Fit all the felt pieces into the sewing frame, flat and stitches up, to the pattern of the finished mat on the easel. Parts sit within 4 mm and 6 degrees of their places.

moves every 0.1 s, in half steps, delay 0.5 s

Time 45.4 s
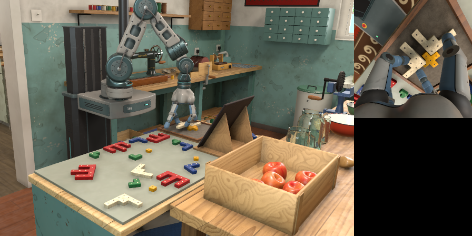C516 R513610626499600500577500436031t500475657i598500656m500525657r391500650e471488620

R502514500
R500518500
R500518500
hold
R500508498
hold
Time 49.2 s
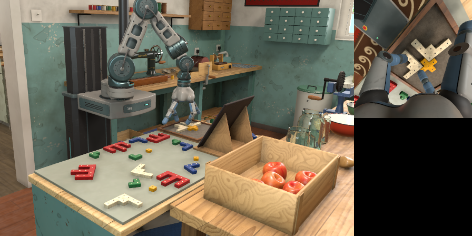C516 R513609632499600500577500436043t500469657i624500639m500531658r376500638e471488623

R500506500
R500494500
R500482500
R500486500
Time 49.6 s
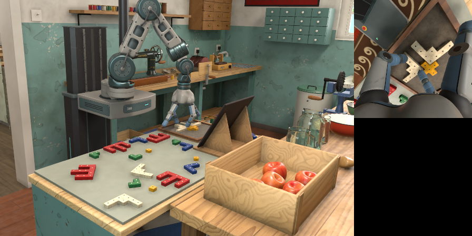C516 R513612633499600500577500436043t500469657i624500639m500531657r376500638e473489623

R500498500
hold
hold
hold
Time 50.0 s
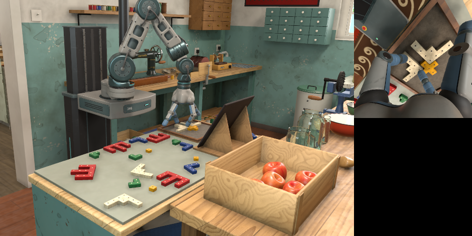C516 R513611633499600500577500436043t500469657i624500639m500531657r376500638e473488623

R486500485
R471496470
R459498460e451494477
R459504458e453500477
R465510467e466502484
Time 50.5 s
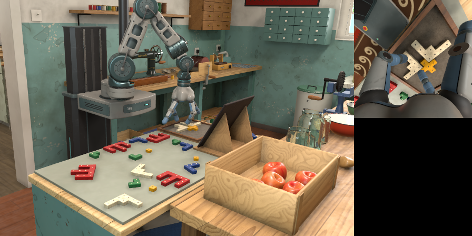C516 R513609633499600500577501436043t500469657i624500639m500531657r376500638e471487623

R477514480
R490512490
hold
hold
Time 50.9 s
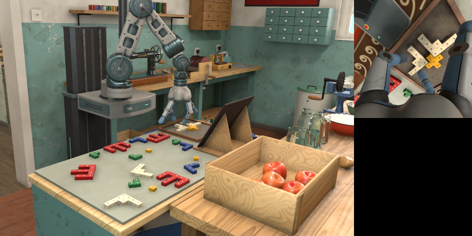C516 R508608628500600500577500436043t500469657i624500639m500531657r376500638e465486620

hold
hold
R502516500
R502524500
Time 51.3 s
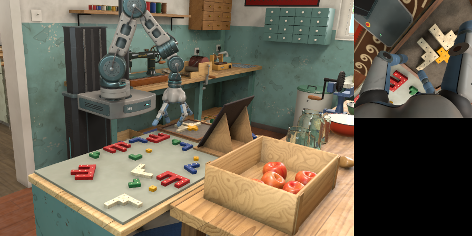C516 R503609623500600500577500436043t500469657i624500639m500531657r376500638e460487618

R502524500
R500518500
R498514500
R500512500
hold
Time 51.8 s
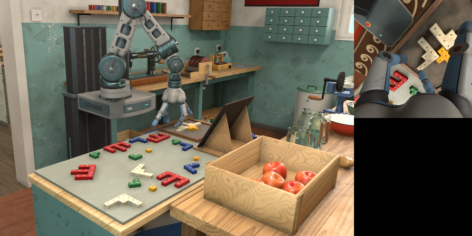C516 R503609622499600500577500436043t500469657i624500639m500531657r376500638e461487618

R500506502
R500494502
R500482500m500501501
R500486500
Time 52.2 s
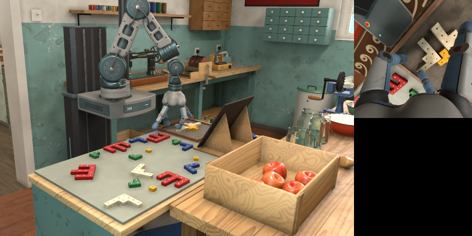C516 R503612622499600500577501436043t500469657i624500639m500531657r376500638e464488618

hold
R500506500
hold
hold
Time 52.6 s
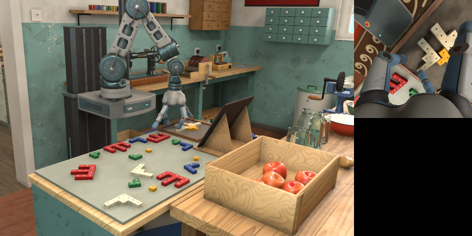C516 R503611623499600500577500436043t500469657i624500639m500531657r376500638e463488618

R525498509t500498500m500501499
R548492515
R550496515
R536506513m500501500
R519508508
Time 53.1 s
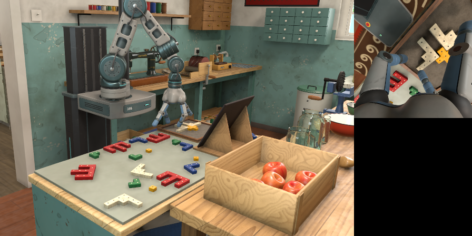C516 R503609623499600500577500436044t500469657i624500639m500532658r376500638e461487618

hold
hold
hold
hold
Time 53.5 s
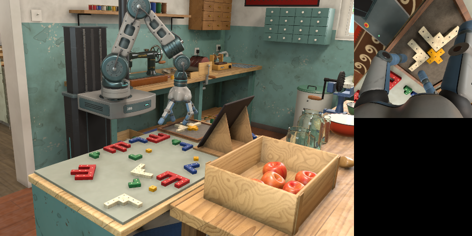C516 R510607625499600500577501436046t500467657i624500639m500532657r376500638e465488619

R500522498500500498500
R500538498
R500542498
R500532500
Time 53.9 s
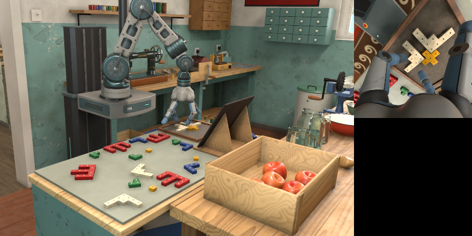C516 R513608626499600500577501436047t500467657i624500639m500533657r376500638e467488619

R498520500
hold
R500506500
Rt500505500m500496500
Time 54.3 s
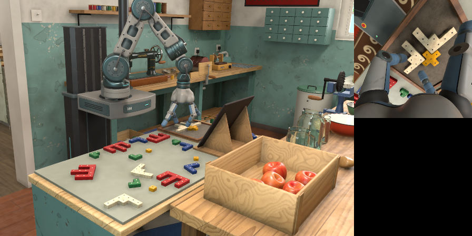C516 R513611625500600500577500436047t500467657i624500639m500533657r376500638e469489619

hold
Rt500505500m500495500
Rt500505500m500495500
Rt500505500m500496500
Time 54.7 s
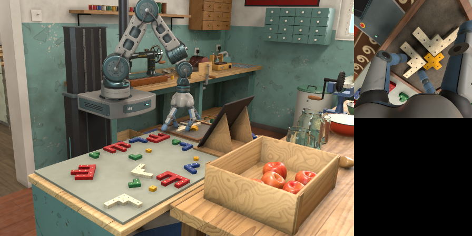C516 R513614625500600500577500436047t500467657i624500639m500533657r376500638e472491620

Rt500505500m500495500
Rt500501499m500497499
Rt500504498i498500502m500492497r502500502
R500506500t500505497i494500505m500490496r507500506
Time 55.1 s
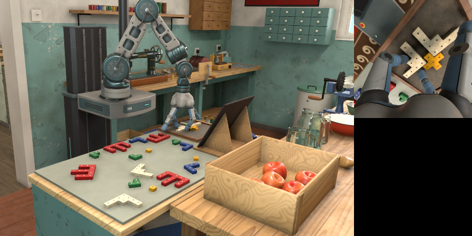C516 R513614625500600500577500436037t500472657i624500639m500529657r376500638e472491620

R500498500i493500506m500491496
R500488500t500506497i493500506m500491496r507500506
R500472500t500506498i493500505r507500505
R500464500i493500505r507500505
R500476500i493500505r507500505
Ri493500505r507500505
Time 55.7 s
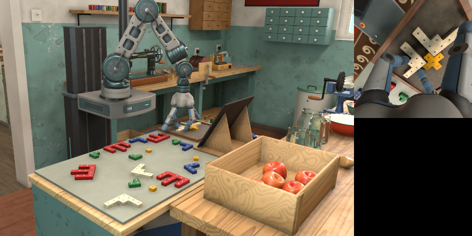C516 R513614625500600500577500436032t500475657i622500640m500526657r378500640e472491620

Ri493500505r507500505
hold
Ri499500500r501500500
R500510500i503500498r497500498
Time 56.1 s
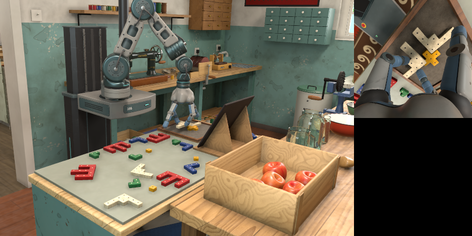C516 R513608625500600500577500436031t500475657i613500647m500526657r387500647e467488619

R502518502
R501522504i498500501r502500501
R501522504i498500501r502500501
R502516502
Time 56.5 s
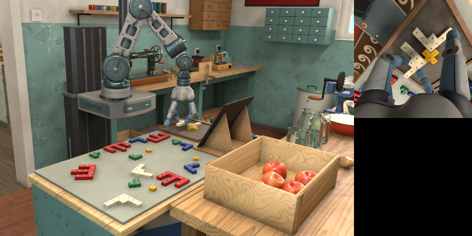C516 R513607625500600500577500436031t500475657i606500652m500526657r394500652e466488619

Ri498500501r502500501
Ri497500501r503500502
hold
Ri497500502
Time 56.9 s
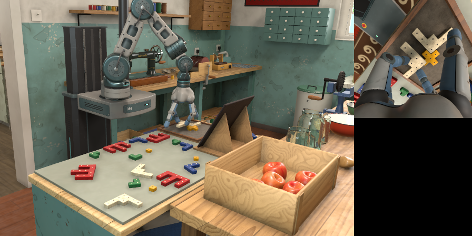C516 R513609626500600500577500436031t500475657i608500651m500526657r392500651e468488619

Ri495500502r500500499
hold
Ri498500501r499500499
Ri498500501r504500502
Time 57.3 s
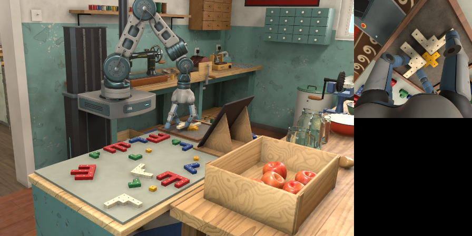C516 R513610626500600500577500436031t500475657i604500653m500526657r396500653e469489620

Rr506500503
hold
hold
R500508500
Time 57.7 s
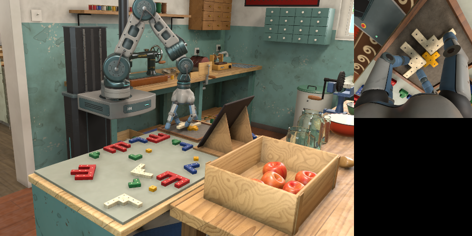C516 R513610626500600500577500436031t500475657i599500655m500526657r397500653e469489620

R498512500500498500500
R498516500
R500518500
R500516500
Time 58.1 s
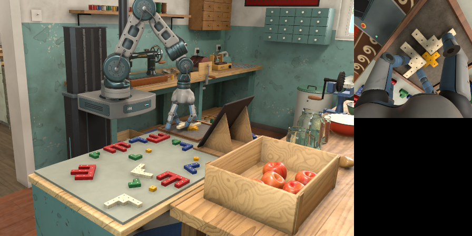C516 R513610626500600500577500436031t500475657i598500656m500526657r402500655e469489620

R500512500
hold
hold
hold
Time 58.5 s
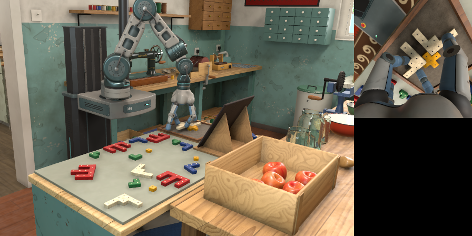C516 R513611626500600500577500436031t500475657i597500656m500526657r403500656e470489620

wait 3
R502506498500502500500
hold
R500506500t500504498m500493497
Rt500501499m500498499
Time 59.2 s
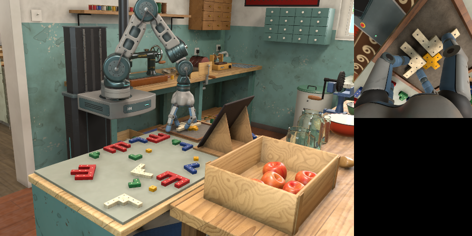C516 R513613626500600500577500436031t500475657i597500656m500526657r403500656e471490620

Rt500499500m500501500
Rt500497500m500503500
Rt500496500m500504500
hold
Rt500497500i512500493r488500493
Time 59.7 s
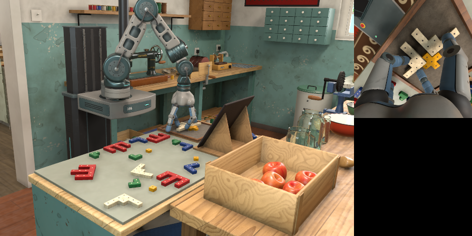C516 R513613626500600500577500436032t500475657i597500656m500526657r403500656e471490620

Ri517500490r485500491
Ri518500489r485500491
Ri516500488r487500491
Ri511500491r490500493
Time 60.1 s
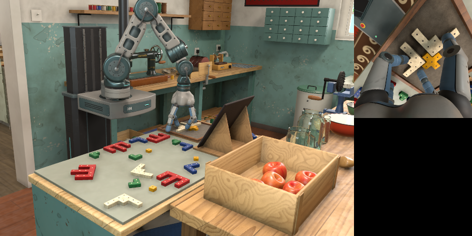C516 R513613626500600500577500436039t500472657i597500656m500529657r403500656e471490620

Ri508500493r491500493
Ri504500497r493500495
Rr495500496
Ri501500499
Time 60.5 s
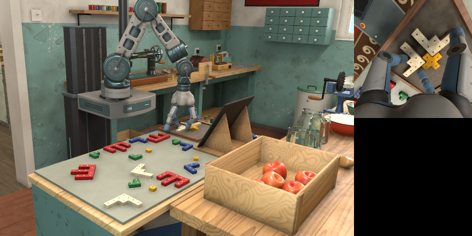C516 R513613626500600500577500436042t500469657i614500647m500531657r389500648e471490620

hold
hold
hold
hold
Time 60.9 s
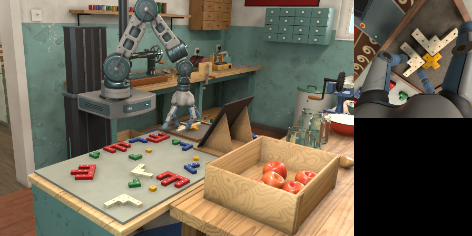C516 R513613626500600500577500436042t500469657i623500639m500531657r378500640e471490620

hold
R500494500
R499484496t500498500m500502500
R489480470500498500500
R481482439500494500500m500502500
R472484411500492500500
R466488398500492500500
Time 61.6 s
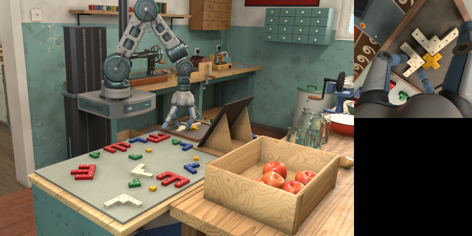C516 R513613626500600500577500436042t500469657i624500638m500531657r376500638e471490620

R465492392500492500500
R466496390500490500500
R466500390498490502500
R464504389498492502500e475512461
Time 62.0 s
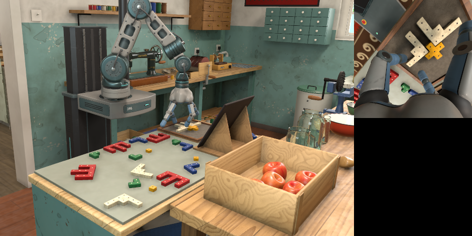C516 R511607618500600500578500438046t500468657i624500638m500532657r376500638e465488617

R464504389500492500500
R462504389500492500500
R466506390498490500500
R468506390498490500500
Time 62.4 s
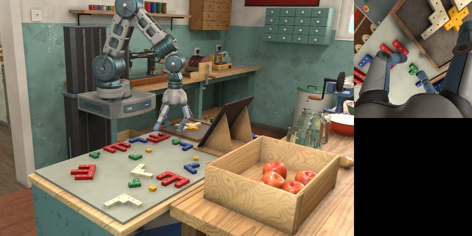C516 R503605595501600501583500444046t500467657i624500638m500533657r376500638e456487609

R464506389498492500500
R464508388498492500500
R466510390498492500500
R466512390498492500500
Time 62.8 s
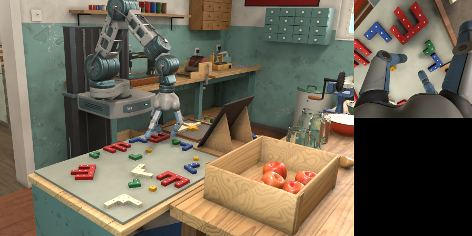C516 R495604572500600501586500449046t500467657i624500638m500533657r376500638e452489600

R464514389498492500500
R465518394498490500500
R469522403498492500500
R475524418498494502500
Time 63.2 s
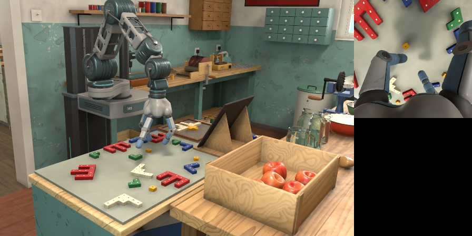C516 R488605549500600501589500455046t500467657i624500638m500533657r376500638e449493590

R483522440498496502500e498536465
R489518461498496500500
R493512480
hold
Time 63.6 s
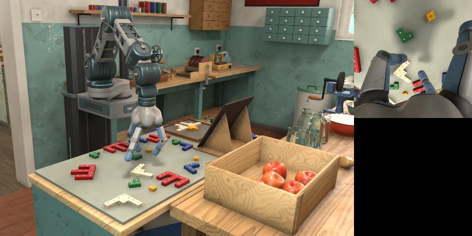C516 R480607526501600501592500461046t500467657i624500638m500533657r376500638e448500578

hold
hold
hold
R502522502
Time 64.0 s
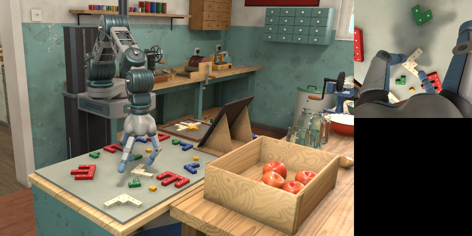C516 R476610515500600501593500464046t500467657i624500638m500533657r376500638e448508570

R504536503
R502538502
R500532500
hold
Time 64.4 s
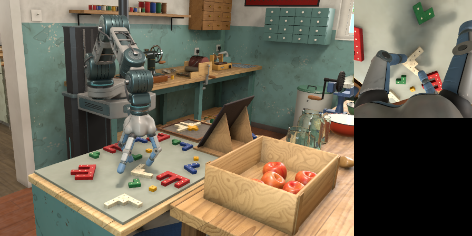C516 R476610515500600500593500464046t500467657i624500638m500533657r376500638e447508569

hold
R500506500
Rt500504500m500495500
hold
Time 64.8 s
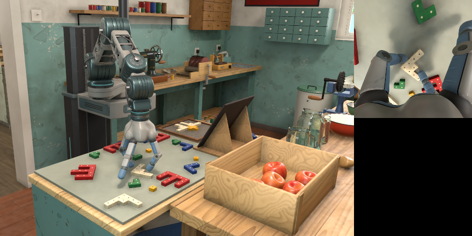C516 R477615515500600500593500464046t500467657i624500638m500533657r376500638e448510568

Rm500495500
Rt500504500m500495500
Rt500504500m500495500
Rt500504500m500495500
Rt500501500m500498499
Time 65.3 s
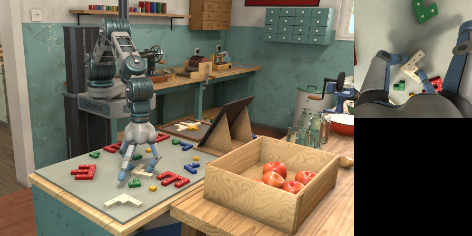C516 R477616515500600500593500464045t500468657i624500638m500532657r376500638e449511567

Rt500503498i499500501m500494497r501500501
Rt500505497i496500504m500490495r506500505
Ri493500506m500491496r507500506
R500502500t500506498r507500506
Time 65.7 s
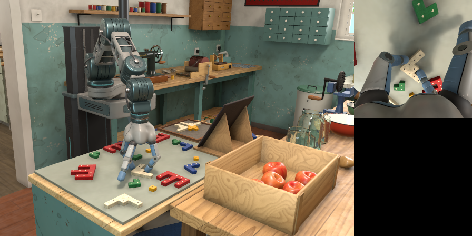C516 R477616515500600500593500464034t500473657i624500638m500526658r376500638e449511567

R500492500i493500505r507500505
R500480500i493500505m500491497r507500505
R500466500i493500505r507500505
R500468500i493500505r507500505
Ri493500505r507500505
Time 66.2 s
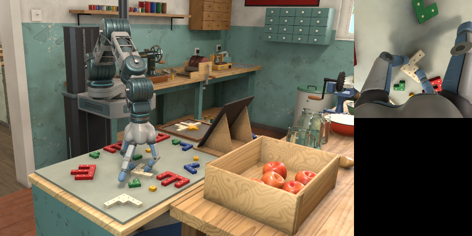C516 R477616515500600500593500464032t500474657i621500641m500525657r380500642e449511567

Ri493500504r506500504
Ri493500504r503500502
Ri492500504r500500499
R503504505
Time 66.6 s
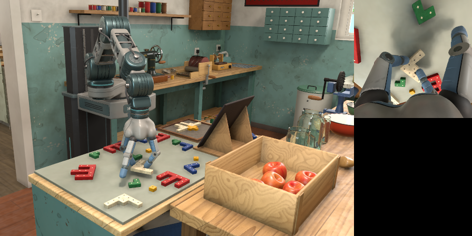C516 R477611515500600500593500464032t500474657i613500647m500525657r388500648e448508569

R512498523500502500500i494500503r500500499
R524492547500504500500r505500503
R537488572500506500500i498500501r508500504
R546488590500506500500
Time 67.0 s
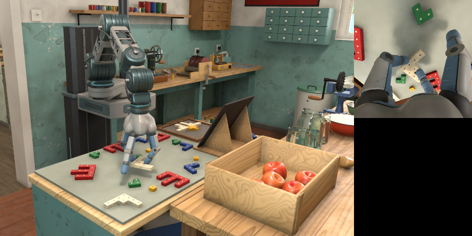C516 R477609515500600500593500464032t500474657i605500652m500525657r395500653e448507570

R549492597502508500500
R549496599502508500500e513474549
R551498597502508500500e513478549
R549500599502508500500e516480546
